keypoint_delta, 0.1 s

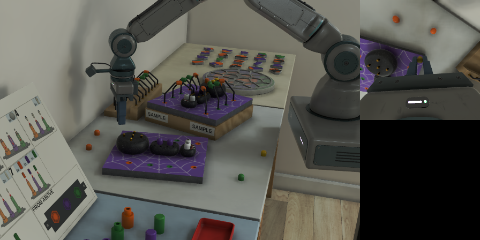R -144 555 1407, -1 100 0, -28 -1 96, 15. Base. Camera 1419, 2 36 93, 100 -5 0

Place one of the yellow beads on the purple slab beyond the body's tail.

R521476444501500514502500482 B500500500
